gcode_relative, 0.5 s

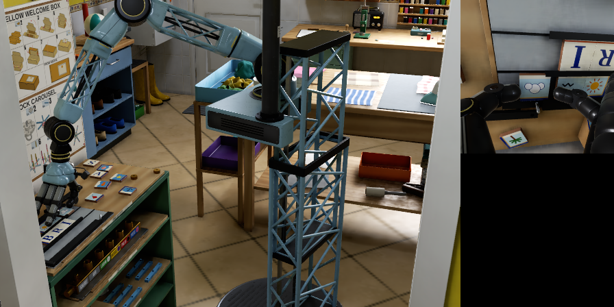R 503 596 33, -3 12 -99, -28 95 13, 49, tips 0 -37 158, 30 118 163, 0 35 161, -30 119 162. Base. Camera -978 1643 978, 55 -74 -40, -80 -59 -1

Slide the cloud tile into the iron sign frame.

G91 G1 X-16.1 Y53.3 Z-0.2 A0.0 B0.0 C0.0 S49.2
